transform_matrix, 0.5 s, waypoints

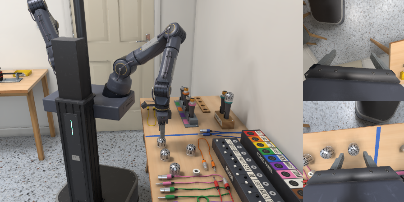R -170 -470 83, 0 0 -100, 94 34 0, 61. L 337 427 288, 0 0 -100, 0 100 0, 110. Base. Camera -1307 -731 734, 89 24 -38, 27 -96 0
right matrix: -0.339 0.941 0.001 -0.170 0.941 0.339 0.003 -0.470 0.002 0.001 -1.000 0.083; gripper: 0.061
left matrix: -1.000 0.000 -0.001 0.337 0.000 1.000 -0.001 0.427 0.001 -0.001 -1.000 0.288; gripper: 0.110
base: 0.000 0.000 0.000

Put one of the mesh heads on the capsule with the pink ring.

right matrix: -0.339 0.941 0.001 -0.171 0.941 0.339 0.003 -0.470 0.003 0.002 -1.000 0.024
left matrix: -1.000 0.000 -0.001 0.336 0.000 1.000 -0.001 0.427 0.001 -0.001 -1.000 0.288
